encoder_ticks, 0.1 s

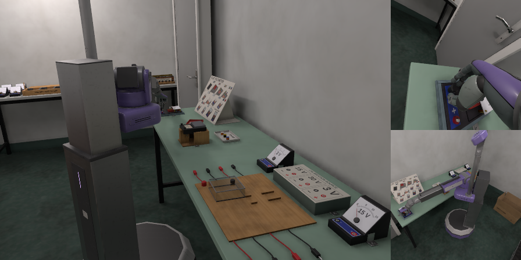R joints -45 78 260 -19 -45 32, 661 569 46, 0 0 -100, 93 37 0, 26, tips 14 27 121, 24 68 123, 6 68 123, -8 30 72, -18 31 64. Torso joints 696. Base. Camera -777 -1274 606, 67 68 -31, 71 -71 -4
1538,2940,260,1832,1532,2416,26,14,27,121,24,68,123,6,68,123,-8,30,72,-18,31,64,696,0,0,2048

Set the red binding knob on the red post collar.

1538,2948,258,1835,1525,2413,25,14,27,121,24,67,123,7,68,123,-8,31,75,-17,32,69,696,0,0,2048
